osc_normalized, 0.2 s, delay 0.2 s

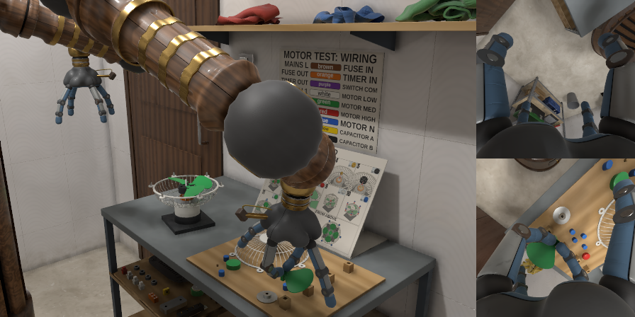R 419 -428 96, 4 17 -98, 100 -8 2, 7, tips 0 -12 164, 129 0 170, 0 14 164, -130 0 170. L 561 559 325, 0 0 -100, 0 -100 0, 195, tips 0 110 179, 110 0 179, 0 -110 179, -110 0 179. Base. Camera -330 -930 634, 73 62 -28, 64 -77 -1

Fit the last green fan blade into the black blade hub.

[0.095, 0.271, 0.199, -0.039, -0.092, 0.580, 1.00, 0.000, 0.000, 0.000, 0.000, 0.000, 0.000, 0.000, 0.000, 0.000, 0.000, 0.000, 0.000, 0.000, 0.000, 0.000, 0.000, 0.000, 0.000, -1.00, 0.000, 0.000, 0.000, 0.000, 0.000, 0.000, 0.000, 0.000, 0.000, 0.000, 0.000, 0.000, 0.000, 0.000, 0.000]
